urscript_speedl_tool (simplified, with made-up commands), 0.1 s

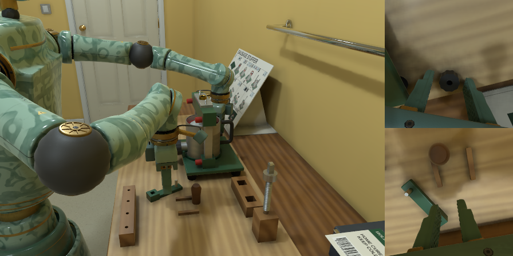R -66 416 619, 0 100 0, 16 0 -99, 25. L 94 452 1011, 0 100 0, 36 0 93, 43. Base. Camera 485, 0 39 92, 100 1 0

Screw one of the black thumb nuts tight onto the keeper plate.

right: speedl(in_tool([0.000, 0.000, 0.000, 0.00, 0.00, 0.00]), a=5)
right: rq_move(198)
left: speedl(in_tool([0.000, 0.000, 0.000, 0.00, 0.00, 0.00]), a=5)
left: rq_move(155)
set_base([0.000, 0.000, 0.00])
